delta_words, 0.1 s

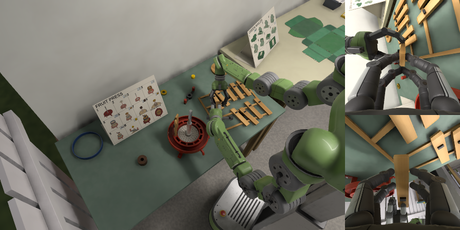R 285 1145 863, 3 84 -54, 99 -12 -12, 32, tips 18 -24 147, 18 24 147, -18 24 146, -18 -24 147. L 253 1108 790, 17 53 83, 4 84 -54, 6, tips 19 11 146, 18 -11 147, -18 -5 145, -18 5 145. Base. Camera 1220, 0 83 56, 100 0 0

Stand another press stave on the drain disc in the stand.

R up 12 away 9 cw 1 tipright 1 open 3t500499500i500502500m500502500r500498500 L left 3 down 1 near 17 tipnear 1 ccw 1 tipright 2 close 6t500482491i500527486m500523487r500477487 B500500500
